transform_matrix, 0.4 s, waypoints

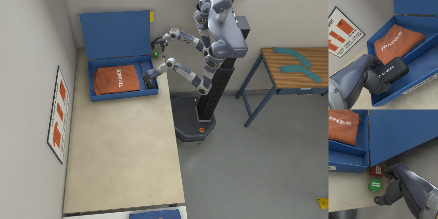R 367 -278 898, 0 0 -100, 91 -42 0, 72, tips 15 4 124, 21 91 125, 4 90 125, -13 91 122, -28 92 108. L 460 42 895, 12 1 -99, -99 -5 -12, 52, tips 15 -13 125, 21 -81 126, 4 -80 125, -13 -79 122, -27 -79 109. Base. Camera 643 1292 2462, -14 -52 -84, -99 11 10
right matrix: 0.423 0.906 -0.003 0.367 0.906 -0.423 -0.003 -0.278 -0.004 -0.002 -1.000 0.898; gripper: 0.072; thumb: 0.015 0.004 0.124; index: 0.021 0.091 0.125; middle: 0.004 0.090 0.125; ring: -0.013 0.091 0.122; little: -0.028 0.092 0.108
left matrix: 0.048 -0.991 0.122 0.460 -0.999 -0.047 0.009 0.042 -0.003 -0.123 -0.992 0.895; gripper: 0.052; thumb: 0.015 -0.013 0.125; index: 0.021 -0.081 0.126; middle: 0.004 -0.080 0.125; ring: -0.013 -0.079 0.122; little: -0.027 -0.079 0.109
base: 0.000 0.000 0.000

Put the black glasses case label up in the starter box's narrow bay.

right index: 0.021 0.090 0.125
left matrix: 0.046 -0.990 0.133 0.461 -0.999 -0.045 0.008 0.042 -0.002 -0.133 -0.991 0.879; gripper: 0.037; thumb: 0.016 -0.046 0.117; index: 0.020 -0.063 0.123; middle: 0.004 -0.071 0.124; ring: -0.012 -0.074 0.121; little: -0.026 -0.077 0.109
